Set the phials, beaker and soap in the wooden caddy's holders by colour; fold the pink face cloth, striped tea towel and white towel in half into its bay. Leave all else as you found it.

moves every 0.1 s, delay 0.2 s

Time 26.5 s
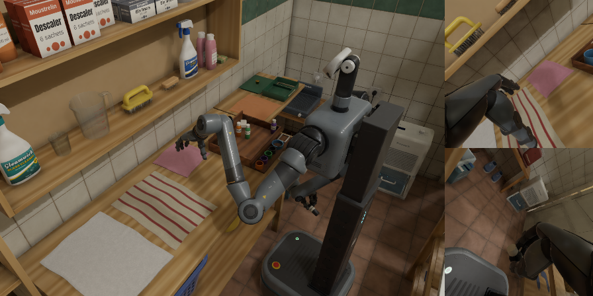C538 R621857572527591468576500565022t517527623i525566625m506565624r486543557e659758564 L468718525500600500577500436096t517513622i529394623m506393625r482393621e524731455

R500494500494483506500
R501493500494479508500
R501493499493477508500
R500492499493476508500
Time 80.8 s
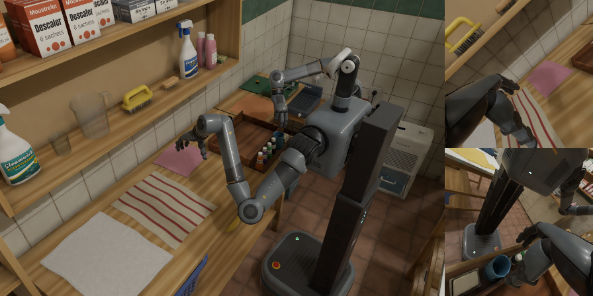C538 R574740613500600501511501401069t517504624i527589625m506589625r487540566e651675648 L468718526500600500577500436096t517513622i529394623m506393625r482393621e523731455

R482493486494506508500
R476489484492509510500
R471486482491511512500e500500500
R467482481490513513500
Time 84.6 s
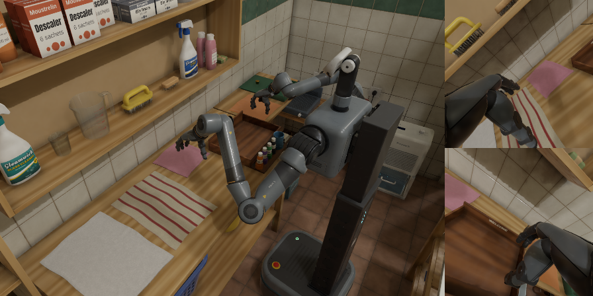C538 R549734633500600500424500564067t517504624i527588625m506588625r487540566e655691647 L468719526500600500577500436096t517512622i529396624m506394625r482395621e524731456

R496493504t500505500i500498500m500498500r500500499 L517505540t500489500i499512500m500512500r501512500
R495492504t500502500i500496500m500498500r500500501 L519506544t500488500i499511500m500512500r501512500
R495492504t500504500i500495500m500496500 L519506546t500486500i499511500m500512500r501512500
R495493504t500501500i500499500m500499500r500500501 L519506546t500495500i500501500m500501500r500505500
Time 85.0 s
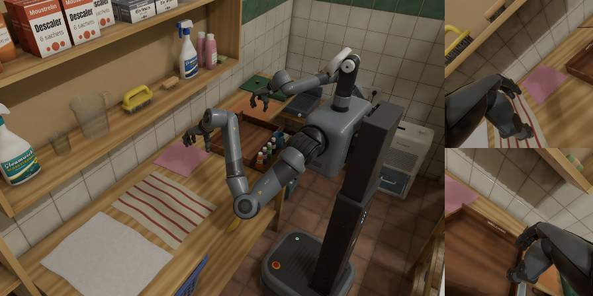C538 R547732635500600500424500564052t517513624i527582625m506580625r487540566e654690648 L474720540500600500577500436069t517496624i527412625m506410625r484411621e519730461

R495492504t500506499i500498499m500497499r500500499 L519507546t501485498i499507499m500503499r500504500
R496492504t500501500i500498500m500499500r500500499 L519506545t500499500i500504500m500504500r500503500
R496493503t500504500i500496500m500497500r500500499 L518505542t500499500m500505500
R496494503t500499500i500500501m500501500r500500501 L516505536500500501500t499499500i500501500m500500501
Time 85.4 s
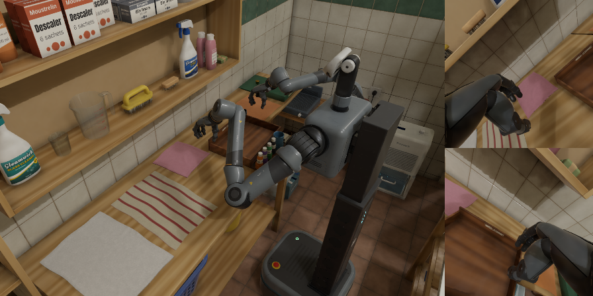C538 R545729637500600500424500564043t517517624i526577625m506576624r487540567e652689648 L483723561501600500577499436049t517484623i527420625m506418624r485421621e513728473

R497495502i500501500m500501500 L511504526t501485498i499508499m500502500
R498497501 L507502516t500501500i500501500
L503501507t500505501i500498501m500502500
Li500496500
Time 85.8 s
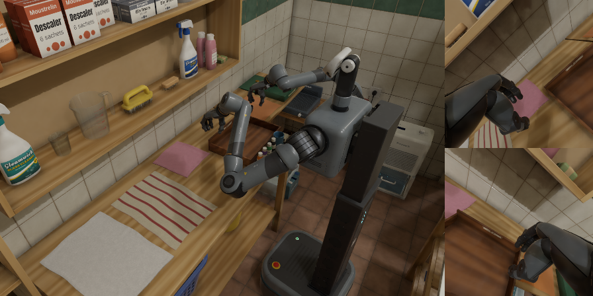C538 R544726638500600500424500564041t517519623i526575625m506576624r487540567e650689648 L490726577500600499577500436038t517478623i526426624m506422625r485423621e509727485

Li500498500
hold
hold
B500500503
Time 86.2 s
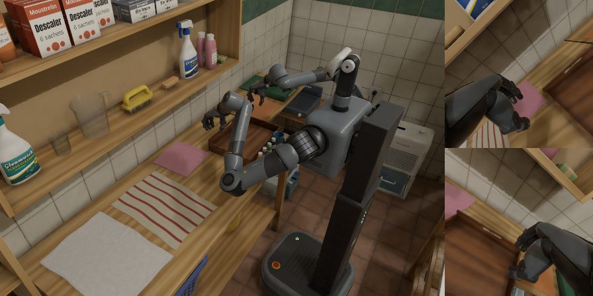C538 R543726638500600500424500564042t517518623i526576625m506576624r487540567e650689649 L490726578500600500577500436042t517482624i526424625m506424625r485423621e509727487

B500500509
B500500517
L500500499 B500500524
B500500530
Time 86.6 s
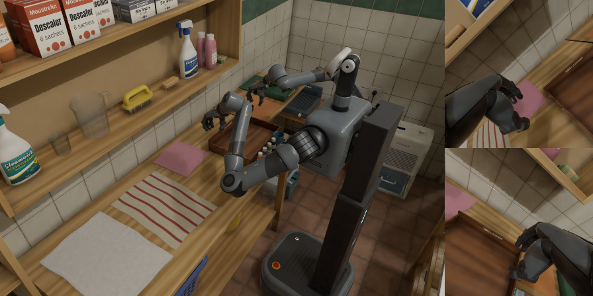C538 R542726637500600500423500563042t517518623i526576625m506576624r487540567e649689649 L490726576500600500578500437042t517483624i526424625m506424625r485423621e510727486

B500500535
L500500499 B500500540
B500500546
R499499499 B500500551
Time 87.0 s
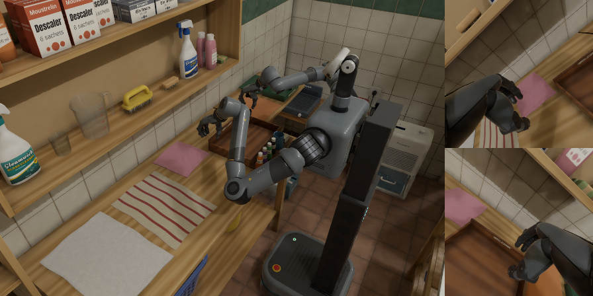C538 R532726630500600500418500557042t517518623i526576625m506576624r487540567e638689651 L486726565500600500583500444042t517483624i526424625m506424625r485423621e513727476

B500500556
L499500499 B500500561
R500500499501499500500 L500499499 B501500565
B501500569
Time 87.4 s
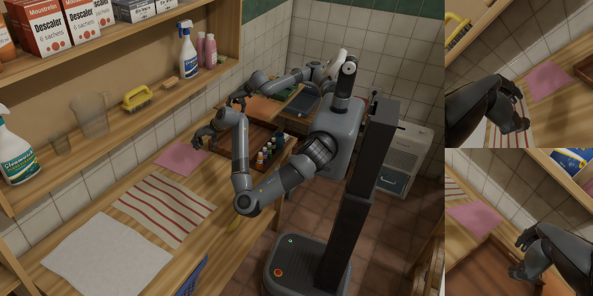C538 R514726613500600500409500541042t517518623i526576625m506576624r487540567e617689652 L480726540500600500591500459042t517483624i526424625m506424625r485423621e521727460

R500500499500500500500 L500500499 B500500573
B500500576
B500500579
B500500581
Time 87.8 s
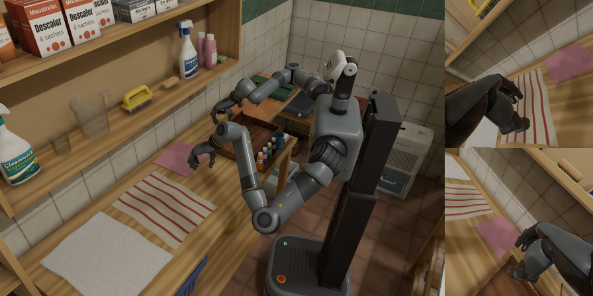C538 R497726587500600500402500520042t517518623i526576625m506576624r487540567e590689648 L479726509500600499598500480042t517483624i526424625m506424625r485423621e536727440

B500500583
B501500583
B501500584
B500500584
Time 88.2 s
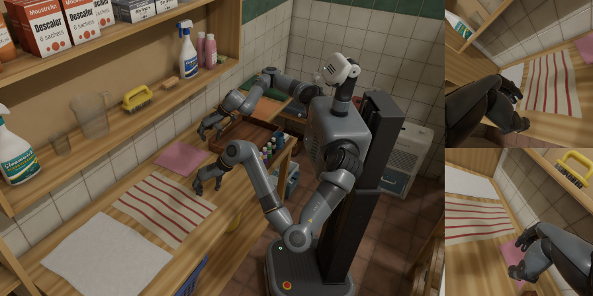C538 R484726555500600500400500495042t517518623i526576625m506576624r487540567e559689636 L486726475500600500600500505042t517483624i526424625m506424625r485423621e559727422

B500500584
R501499500 B500500583
B500500582
B500500580
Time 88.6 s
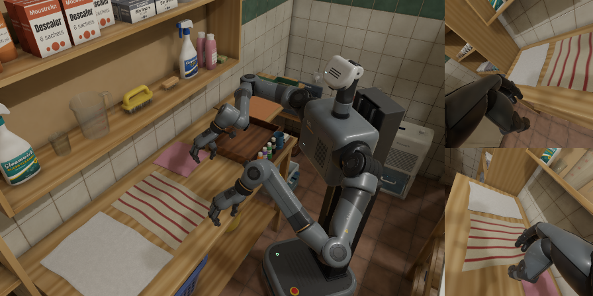C538 R480726519500600500405500470042t517518623i526576625m506576624r487540567e532689617 L502726442500600500595500530042t517483624i526424625m506424625r485423621e586727409

B501500577
B501500574
B500500571
B500500567
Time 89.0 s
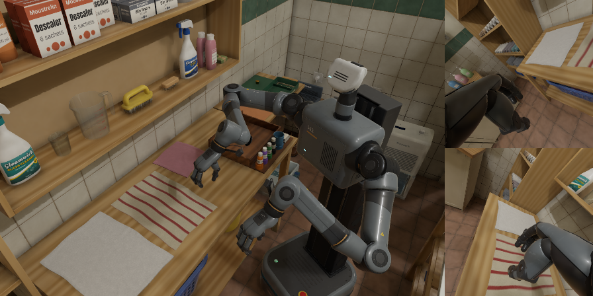C538 R484726485500600500415500448042t517518623i526576625m506576624r487540567e511689592 L524726415500600500585500552042t517483624i526424625m506424625r485423621e614727404

B500500562
R500500501 B500500558
B500500553
L499500501 B500500548
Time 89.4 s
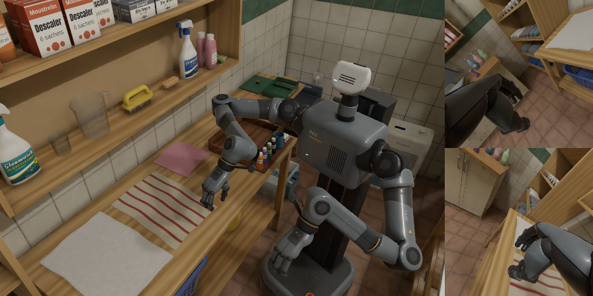C538 R495726458500600500427500432042t517518623i526576625m506576624r487540567e499689568 L548726398500600500573500568042t517483624i526424625m506424625r485423621e638727405

B500500542
B501500536
B501500530
R499500501 B500499524
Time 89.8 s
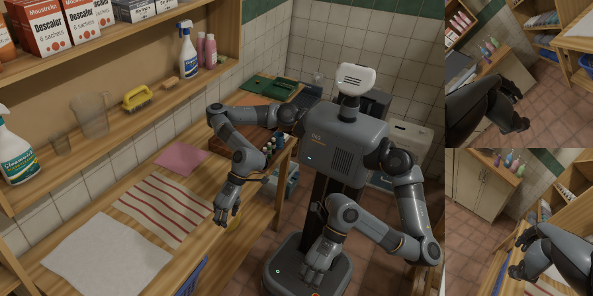C538 R504726442500600500436500423042t517518623i526576625m506576624r487540567e493689549 L564726390500600500564500577042t517483624i526424625m506424625r485423621e655727409

B500500518
R499499502 L499499501 B500500511
hold
B504500501
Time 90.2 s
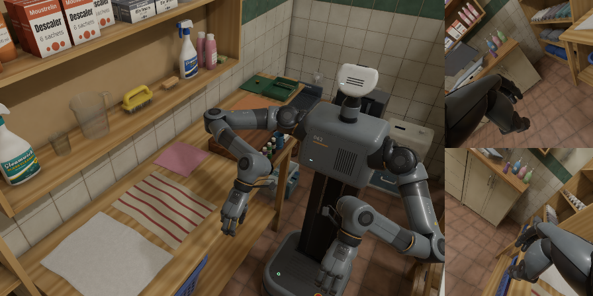C538 R510726433500600500443500418042t517518623i526576625m506576624r487540567e491689539 L575726386500600500557500582042t517483624i526424625m506424625r485423621e664727412

B513500500
L499501499 B523500500
B534500501
B543500502
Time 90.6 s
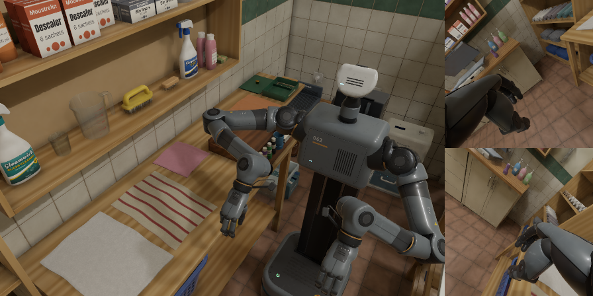C538 R509725431499600499443499418042t517518623i526576625m506576624r487540567e489689537 L573725383500600499557500582042t517483624i526424625m506424625r485423621e663727410

B550500502
B556500502
B561500502
R500501499 B563500501
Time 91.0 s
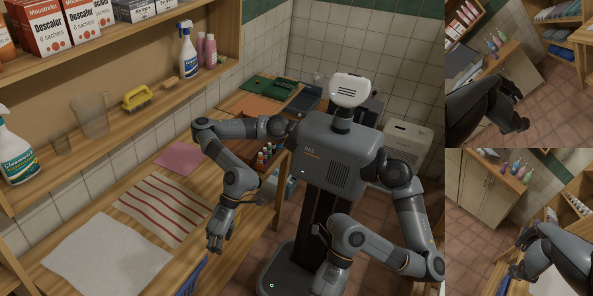C538 R498726416500600500443500418042t517518623i526576625m506576624r487540567e479689522 L563726369500600500557500582042t517483624i526424625m506424625r485423621e652727396

B564500501
B564500501
B561500501
B556500500
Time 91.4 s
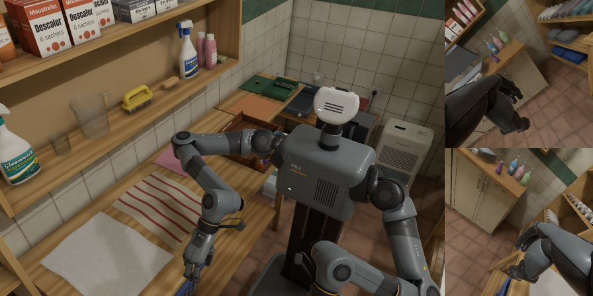C538 R481726390500600500443500418042t517518623i526576625m506576624r487540567e463689499 L545726343500600500557500582042t517483624i526424625m506424625r485423621e637727373

B550500500
B542500500
B533500500
B523500500
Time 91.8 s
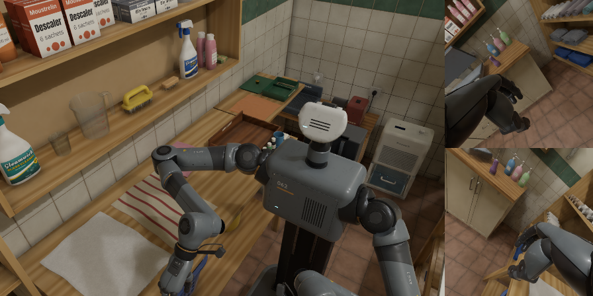C538 R467726370500600500443500418042t517518623i526576625m506576624r487540567e449689478 L532726323501600500557500582042t517483624i526424625m506424625r485423621e622727353

B513500500
B504500499
B500500494
B499500487
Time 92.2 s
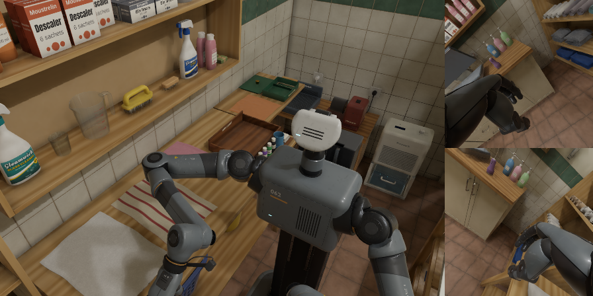C538 R462726363500600500444500417042t517518623i526576625m506576624r487540567e442689469 L527726316501600500557500582042t517483624i526424625m506424625r485423621e616727344

B499500479
R498501500 B500500473
B500500467
L499500501 B500500462
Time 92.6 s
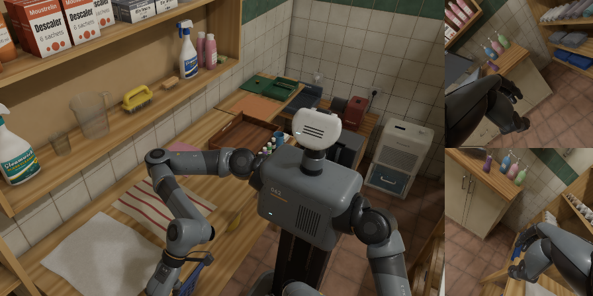C538 R459726368500600500440500420042t517518623i526576625m506576624r487540567e443689473 L522726318500600500560500580042t517483624i526424625m506424625r485423621e613727343

B500500457
R500499501500501500500 B500500452
B500500447
B500500443
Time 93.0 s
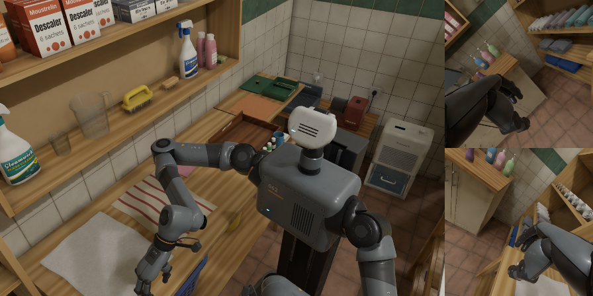C538 R450726383500600500431500428042t517518623i526576625m506576624r487540567e446689487 L506726326500600500569500572042t517483624i526424625m506424625r485423621e600727339

R500500501 B500500438
L500499501 B500500434
L500499501500501500500 B500500430
R500500501 B500500426
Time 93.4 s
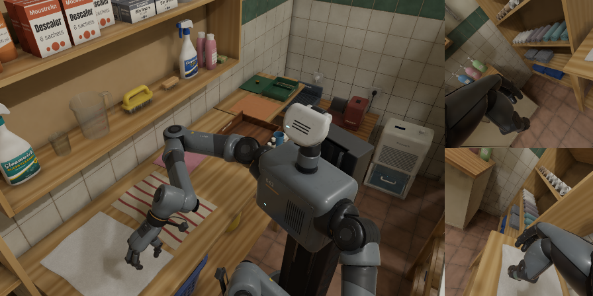C538 R439726406500600500418500442042t517518623i526576625m506576624r487540567e454689509 L484726340500600500581500558042t517483624i526424625m506424625r485423621e580727335

L500500500 B500500423
B500500421
B500500419
B500500417
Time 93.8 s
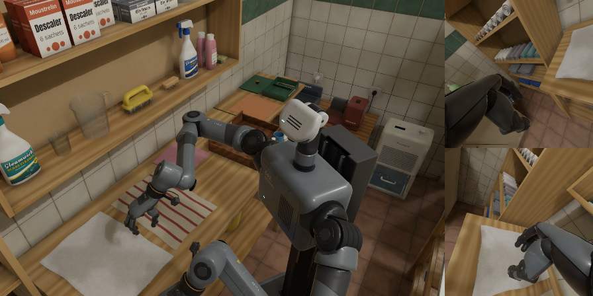C538 R432726438500600500407500462042t517518623i526576625m506576624r487540567e470689534 L461726363500600500593500538042t517483624i526424625m506424625r485423621e554727336

B500500416
L500500501 B500500415
B499500415
B499500416
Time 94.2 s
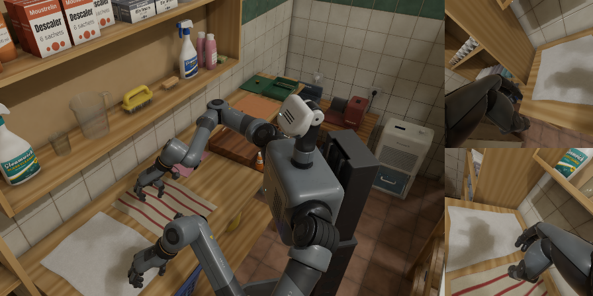C538 R433726473500600500401500487042t517518623i526576625m506576624r487540567e494689557 L442726394500600500599500513042t517483624i526424625m506424625r485423621e526727345

B500500417
B500500419
B500500420
B500500423
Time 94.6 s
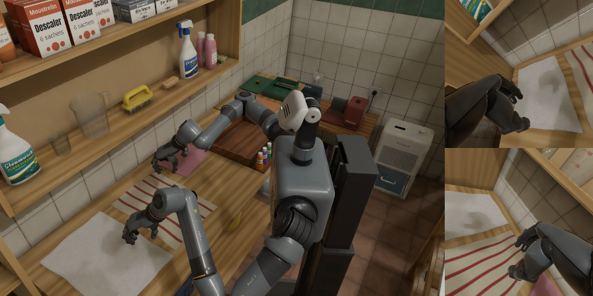C538 R443726508500600500401500512042t517518623i526576625m506576624r487540567e523689573 L432726429500600500599500488042t517483624i526424625m506424625r485423621e500727360

B500500426
B500500430
L500499499 B500500434
B500500438
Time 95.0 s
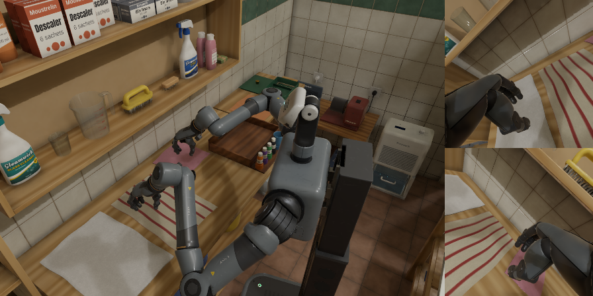C538 R458726534500600500405500532042t517518623i526576625m506576624r487540567e553689581 L430726459500600499595500467042t517483624i526424625m506424625r485423621e481727380

L500500499 B500500442
B500500447
L500500499 B500500453
B500500459
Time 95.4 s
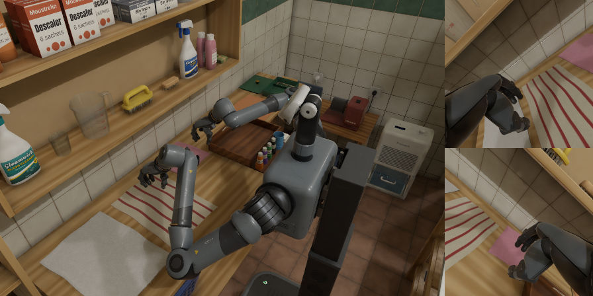C538 R478726556500600500415500552042t517518623i526576625m506576624r487540567e579689583 L435726489500600499585500448042t517483624i526424625m506424625r485423621e468727399

R499499499 B500500465
L500500499 B500500470
R499500499 B500500476
B500500482
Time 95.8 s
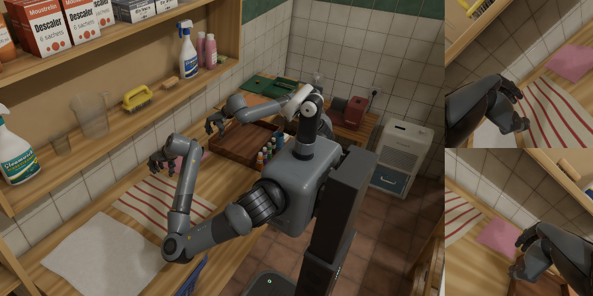C538 R490726566500600500421500561042t517518623i526576625m506576624r487540567e596689581 L440726504500600499579500439042t517483624i526424625m506424625r485423621e462727413

R499500499 L499500499501499500500 B500500489
L499500498 B500500495
L500500499500500500500
hold
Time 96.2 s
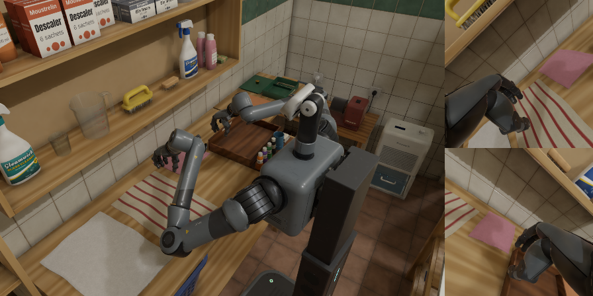C538 R497726571500600500425500566042t517518623i526576625m506576624r487540567e603689579 L443726511500600500576500435042t517483624i526424625m506424625r485423621e460727419

hold
hold
R497503504 L500503506
R492508508500499500500 L499508513500499500500
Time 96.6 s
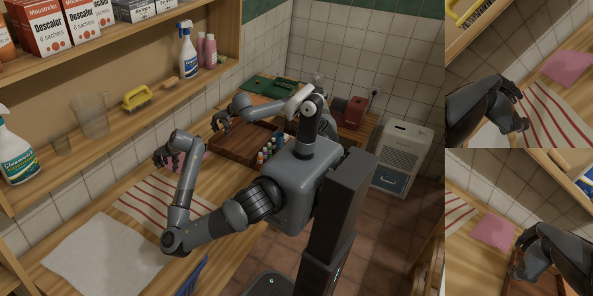C538 R497726570500600500425500566042t517518623i526576625m506576624r487540567e603689579 L443726511500600500576500435042t517483624i526424625m506424625r485423621e460727419

R485516515500497500500 L497515523500497500500
R479522522500497500500 L496522534500497500500
R474526526500497500500 L496526541500497500500
R472528528500496501500 L496527544501496500500
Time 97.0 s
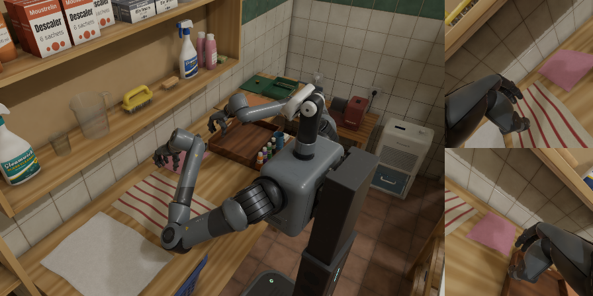C538 R492731575500600500423500564042t517518623i526576625m506576624r487540567e601691579 L442731519500600500577500437042t517483624i526424625m506424625r485423621e460727423

R472529528500495501500 L496528544501496500500
R473529528500496500500 L497528545501496501500
R473528529501496501500 L497528545501496501500
R472529529501496501500e475510495 L496528545501496500500
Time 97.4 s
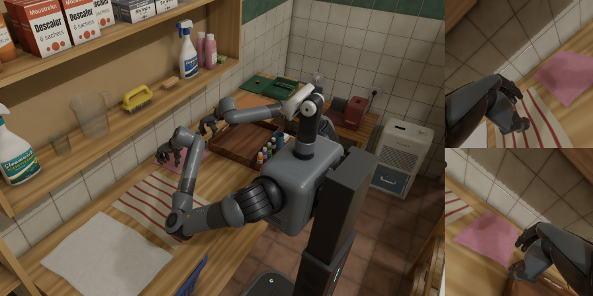C538 R480743587501600499419501559042t517518623i526576625m506576624r487540567e592698579 L440743538501600499581499441042t517483624i526424625m506424625r485423621e462728437

R472530529500496501500e471508494 L495529545501496500500
R472530527500496501500 L494530543501496501500
R474533524501497501500 L492533537501497501500
R476535521501498501500 L490535531501498501500
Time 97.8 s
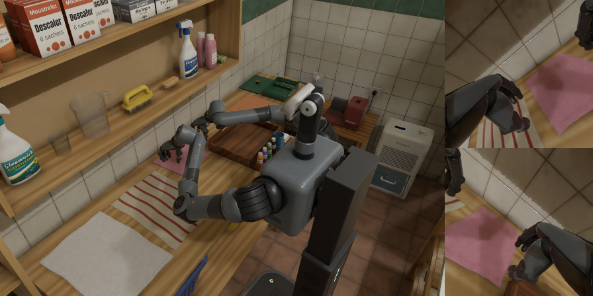C538 R467756600501600499416501554042t517518623i526576625m506576624r487540567e580703577 L439756558501600499584499446042t517483624i526424625m506424625r485423621e467725454

R478535517501498501500 L488535523501498500500
R482533512 L487533516
R488526508 L489526509
R493516505 L493517504
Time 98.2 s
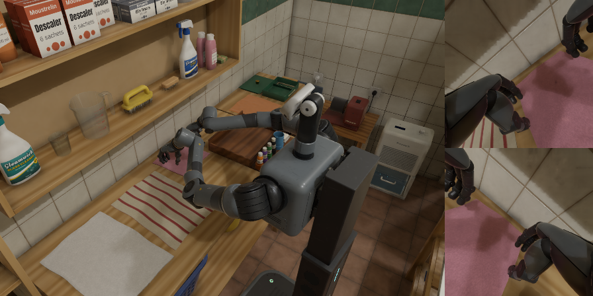C538 R457772609500600499414501550042t517518623i526576625m506576624r487540567e565708571 L434772570501600499586499449042t517483624i526424625m506424625r485423621e475722468

R497507502 L497507502501500501500
hold
hold
L501501500
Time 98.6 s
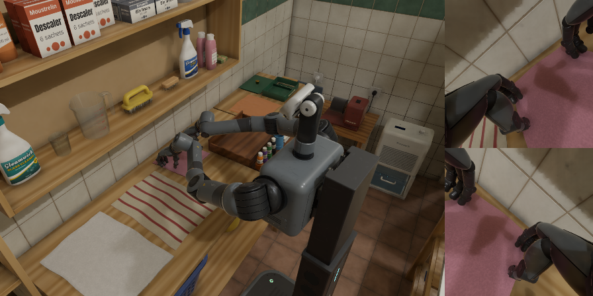C538 R454778611500600500414500550042t517518623i526576625m506576624r487540567e558711566 L431778572500600499586500449042t517483624i526424625m506424625r485423621e479720473

hold
R500501501 L500501500
R501502500 L500502500
R500502499 L500502500
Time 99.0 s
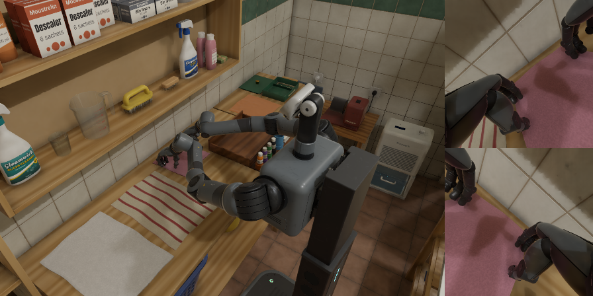C538 R454778611500600500414500551042t517518623i526576625m506576624r487540567e558711566 L432778572500600500586500449042t517483624i526424625m506424625r485423621e479720473

R500502500 L501502500
R500502500 L501502500
R500502500 L500503499
R500503500 L500503500
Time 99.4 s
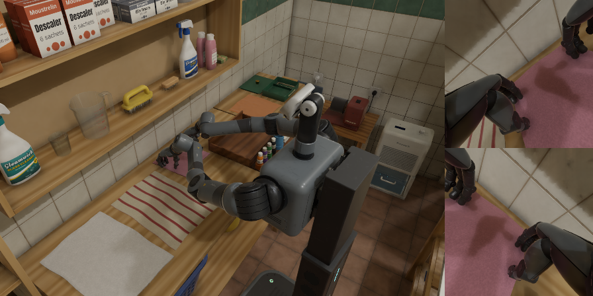C538 R454779611500600500414500551042t517518623i526576625m506576624r487540567e557712565 L432779572500600500586500449042t517483624i526424625m506424625r485423621e479720474

R499502499 L499503499
R500502499 L499502500
R500503500 L499503500
L500503500
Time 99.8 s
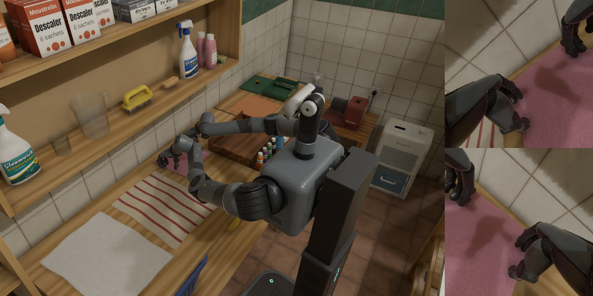C538 R454779611499600500414499551042t517518623i526576625m506576624r487540567e557712565 L432780572500600500586500449042t517483624i526424625m506424625r485423621e480721474

Rt500502501i500497500m500498501 Lt500496500i500503500m500503500r500503500
Rt500505500i500495500m500496500 L500503500t500494500i500505500m500505500r500505500
R500503500m500495500 Li500505500m500505500r500505500
Rt500506500i499495500m500495500 Lt500495500i499505500m500505500r500505500
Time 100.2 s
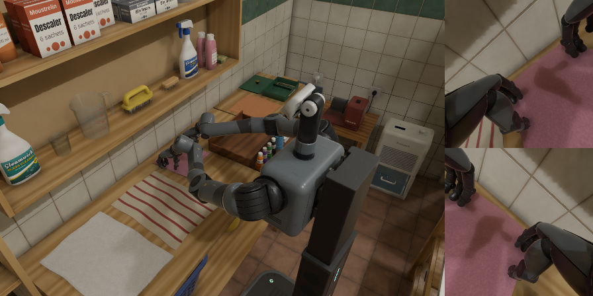C538 R454779611499600500414499550041t517518624i526575625m506575625r487540567e557712565 L432780572500600500586500449040t517482624i526425625m506425625r485425621e480721474

Ri499495500m500495500 L499504500t500495500i499505500m500505500r500505500
R501504501t500504500i499494500m500495500 Lt500495500i499506500m500505500r500505500
Rt500505500i499494500m500495500 Lt500494500i499506500m500505500r500505500
R500504501t500506500i499494500m500495500 Lt500494500i499506500m500505500r500505500
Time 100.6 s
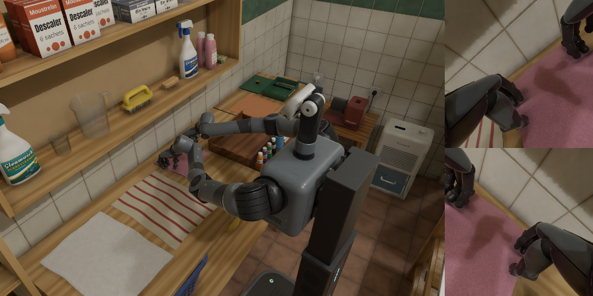C538 R454779611499600500414499550030t517523624i526569625m506569625r487540567e557712565 L432780572500600500586500449029t517477624i525431625m506432625r485432621e480720474

R501504501i499494500m500495500 L500504500t500494500i499506500m500505500r500505500
Rt500506500i499494500m500495500 Lt500493500i499507500m500505500r500505500
Rt500506499i499493499m500495500 Lt500493499i499507499m500505500r500505500
Rt500506499i499493499m500495500 Lt501493499i499507499m500505500r500505500
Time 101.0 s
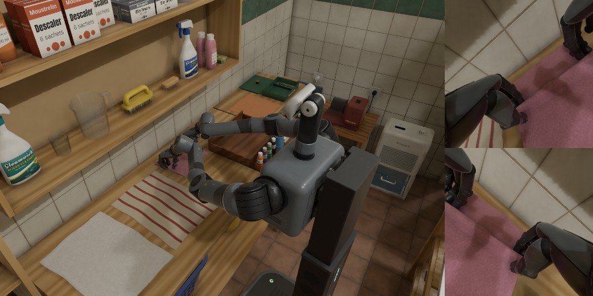C538 R454779610499600500414499550019t516527624i525562625m506563624r487540567e557712565 L432780572500600500586500449017t516471624i525438625m506438625r486438621e480720474

Rt500506500i499494500m500495500 Lt501493500i499506500m500505500r500506500
Ri500495500m500495500 Li500505500m500505500r500506500
Rt501505500i499494500m500495500 Lt500494500i499507500m500505500r501506500
Rt501507500i499493499m500495500 Lt500497499i499508498m500506500r501506500
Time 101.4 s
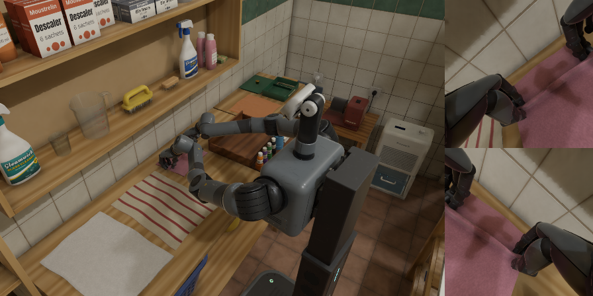C538 R454779610499600500414499550007t516533624i524555625m506556625r487540567e557712565 L432780572500600500586500449005t516465624i524444626m506444625r487444621e480720474

Rt501504499m500495500 Li500504499m500506500r500505500
Rt501503499i500496499m500494500 Li500503499m500505499
Rt501509497i500494498m500497498r500500499 L499504499t501486496i499507497m500503497
R501504502t502518495i499491497m500495496r500500497 Lt502478493i499512495m500504496
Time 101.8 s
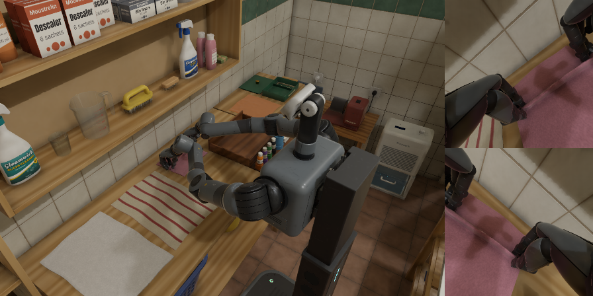C538 R454779610499600500414499550003t516533625i524553626m506553626r487540567e557712565 L432780572500600500586501449003t516466625i524446626m506448626r487451621e480720474

Rt503526491i499487495m500492494 Lt503472490i499515494m500506496
Rt503527490i499486494m500490494r500500497
Rm500490495r500500497
Rr500500497
R500504501t503525491r500500497
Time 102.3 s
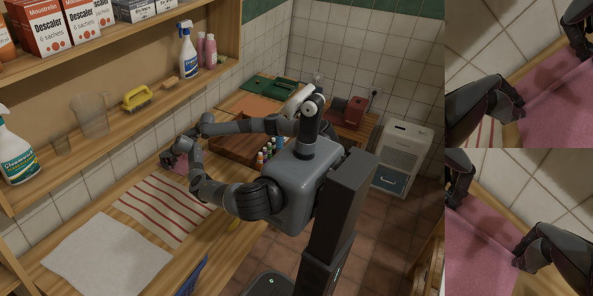C538 R454779611499600500414499550001t516535624i524552625m506552624r487540564e557712565 L432780572500600500586500449000t516463624i524446626m506446625r487452621e480721474

Rr500500497
hold
R500503501r500501497 L498503499
R500497500 L499498499
